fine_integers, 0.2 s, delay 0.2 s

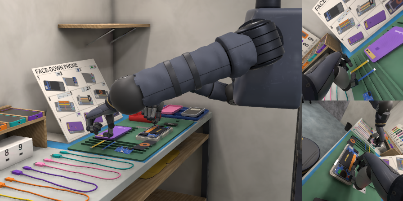R 450 -237 883, 1 7 -100, 14 99 7, 0, tips 17 40 106, 19 51 108, 7 44 67, -10 42 61, -22 41 54. L 576 16 895, 7 -2 -100, -98 20 -8, 11, tips 17 -29 106, 18 -65 108, 7 -44 74, -10 -41 66, -21 -39 60. Base. Camera 54 1215 1291, 27 -94 -20, -96 -27 0
45023,-23650,88302,2203,31250,1046,0,1740,3957,10618,1941,5129,10757,685,4431,6740,-971,4151,6073,-2161,4069,5436,57628,1619,89451,-19555,23978,-928,1069,1727,-2865,10612,1774,-6495,10761,667,-4373,7381,-993,-4050,6629,-2147,-3914,5950,0,0,0

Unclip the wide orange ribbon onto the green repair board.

45032,-23715,88304,2208,31233,1068,54,1808,4106,10542,1967,4969,10666,685,4433,6753,-973,4151,6088,-2101,4076,5379,52141,-6012,89435,-19892,23666,-799,1060,1725,-2844,10614,1774,-6501,10757,664,-4401,7344,-995,-4054,6645,-2124,-3915,5951,1,0,4
